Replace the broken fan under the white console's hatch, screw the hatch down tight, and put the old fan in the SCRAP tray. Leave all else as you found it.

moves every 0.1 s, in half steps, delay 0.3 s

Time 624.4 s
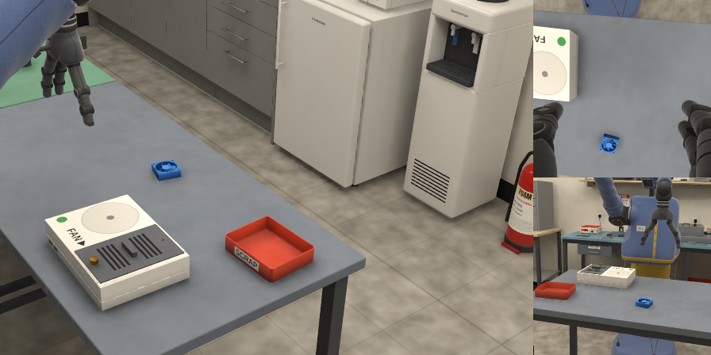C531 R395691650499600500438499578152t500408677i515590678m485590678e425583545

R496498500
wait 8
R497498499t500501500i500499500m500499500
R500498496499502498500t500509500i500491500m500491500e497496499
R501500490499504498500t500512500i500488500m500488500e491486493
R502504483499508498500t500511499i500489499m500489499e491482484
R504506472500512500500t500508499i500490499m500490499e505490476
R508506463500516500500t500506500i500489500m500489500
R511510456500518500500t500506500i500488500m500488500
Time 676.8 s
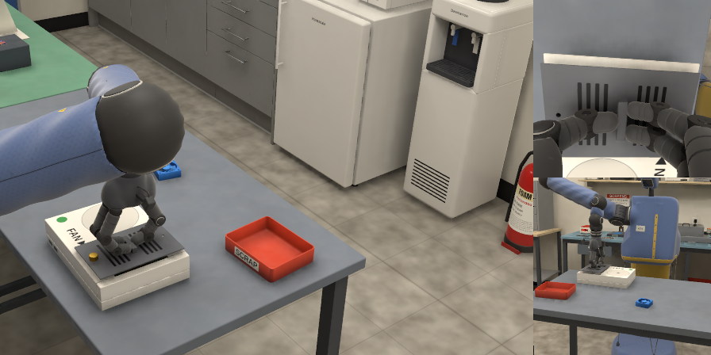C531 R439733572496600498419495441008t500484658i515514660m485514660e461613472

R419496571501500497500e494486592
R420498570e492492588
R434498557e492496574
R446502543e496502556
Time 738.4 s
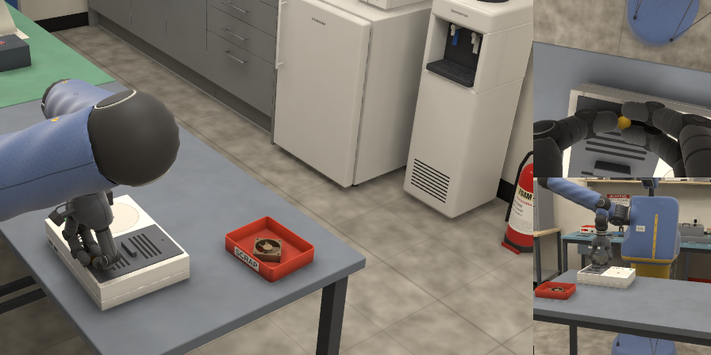C531 R424736560500600500430500572003t500484659i515509659m485510660e460614465

R494496501499594498500e503506498
R496496500502594499500
R496498500502594499500e500506493
R497496502500578500500
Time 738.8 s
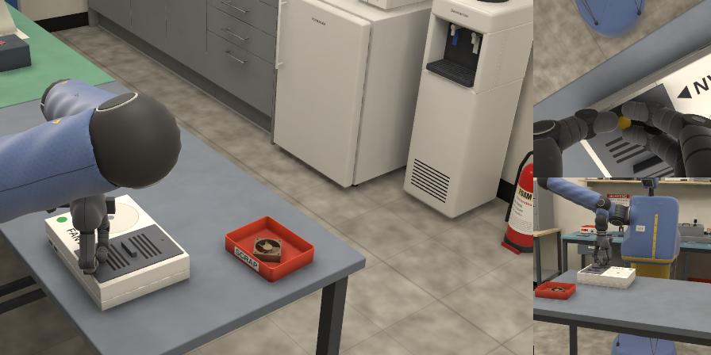C531 R423736560500600500502500600003t500484658i515509659m485510660e461614465

R497496502499542498500
hold
R498496501500502500500t500506497
Rt500504498i500497499m500496498
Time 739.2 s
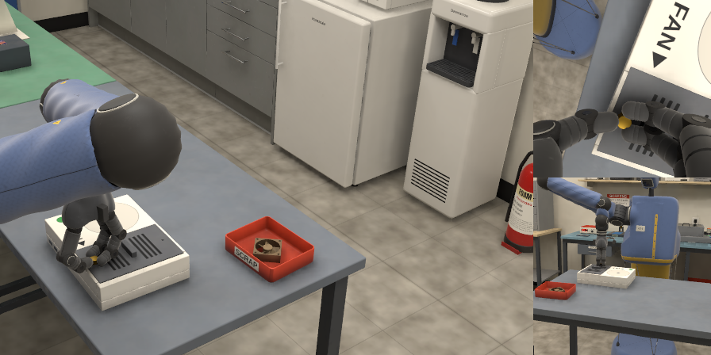C531 R423736560500600500563500578003t500484658i515509659m485510660e461615465

R497496499500498500500t500503499i500498499m500497499
R497496499500496500500t500501500i500499500m500499500
R498496501500492500500t500499500i500501500m500501500
R498496501500480500500t500498499i500502500m500503500
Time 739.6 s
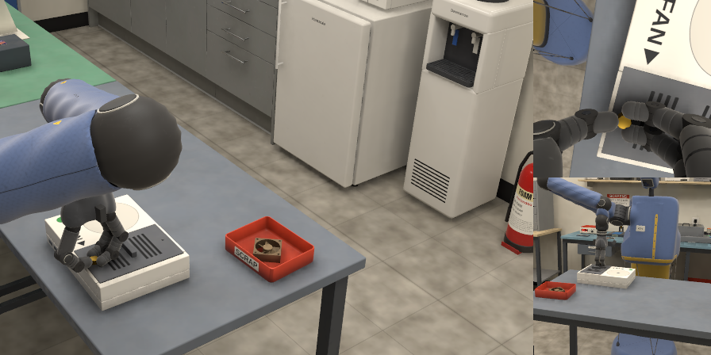C531 R423736560500600500568500574003t500484659i515509660m485510660e461615466

R497496499500462500500t500497499i500504500m500504500
R497496499500434500500t500494500i500509500m500508500e499500494
R498496501500414500500t500495499i500510499m500509499
R498498501500406500500t500499500m500506500e497498495
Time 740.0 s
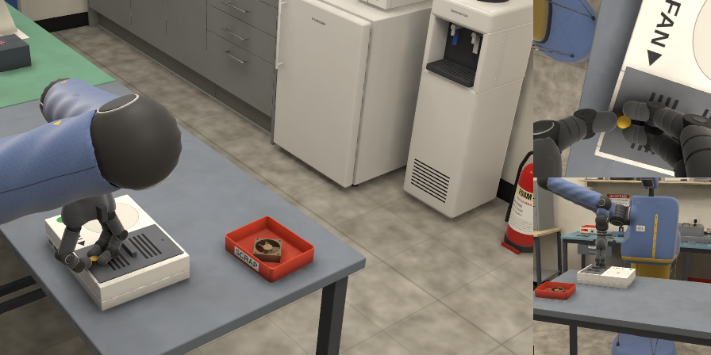C531 R423736560500600500562500579006t500482659i515510660m485512661e461615465

R497498499500406500500i500503500m500502500
R497498499500404500500i500500501
R498498501500406500500m500499500e499500494
R498498501498404501500
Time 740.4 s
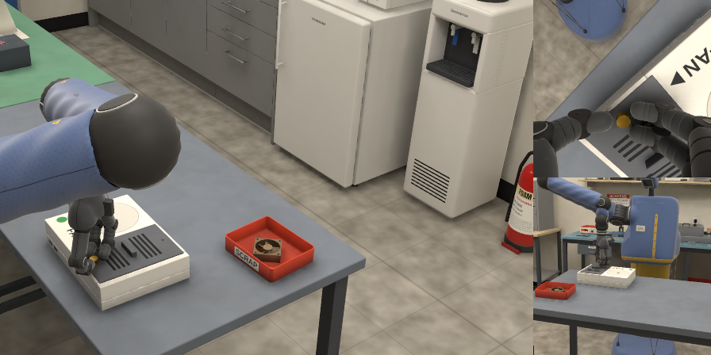C531 R423736560500600500509500600020t500477658i515520659m485520660e461614465

R498496501500406500500
R498496501500406500500e499500494
R498498501500404500500
R497498502500404500500e498496497
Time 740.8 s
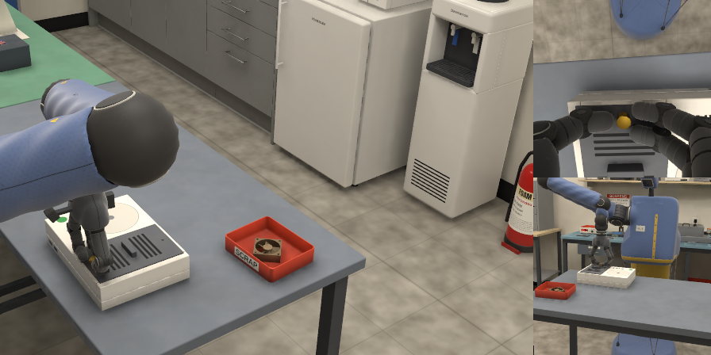C531 R423736560500600500441500581019t500479659i515520660m485520660e460613465

R497498502500406500500
R497496502499406498500
R498498501500406500500e499500498
R498498501500406500500
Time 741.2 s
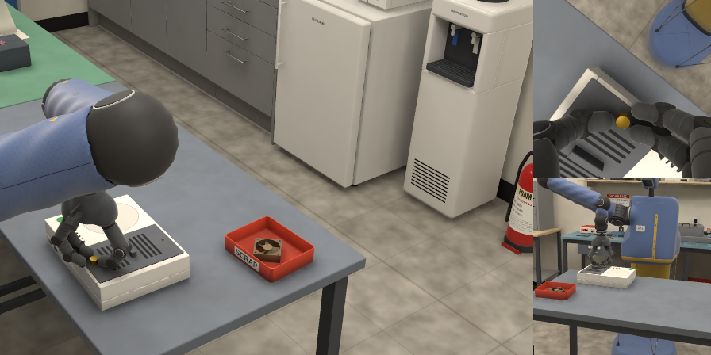C531 R423736560499600501403499523019t500479659i515520660m485520660e460613465

R496496500500406500500e498498497
R496498500500406500500
R497496502500404500500e497498499
R497498502500404500500
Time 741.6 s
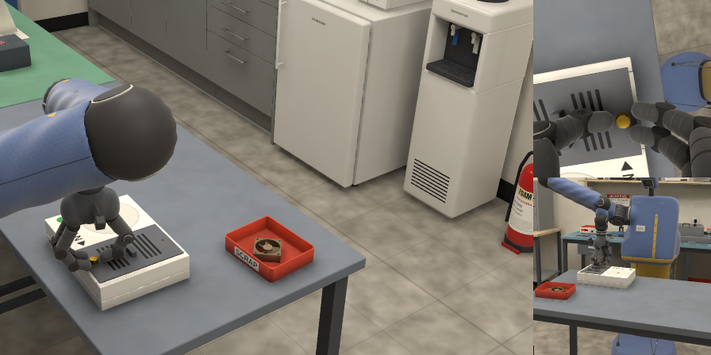C531 R424736560499600500411500454019t500479659i515520660m485520660e460612465

R496498500500406500500e499498498
R496498500500406500500
R496496500500406500500e498498497
R496498500500406500500
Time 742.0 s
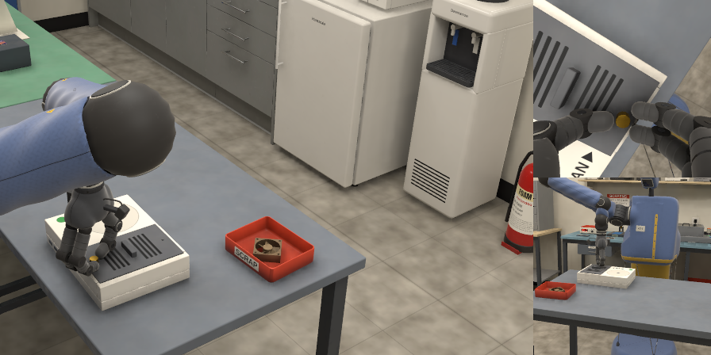C531 R423735560499600500462500407019t500479659i515520660m485520660e459610466

R496496500500404500500e498498497
R496496500500404500500
R496496500500406500500e497496499
R497498499500406500500
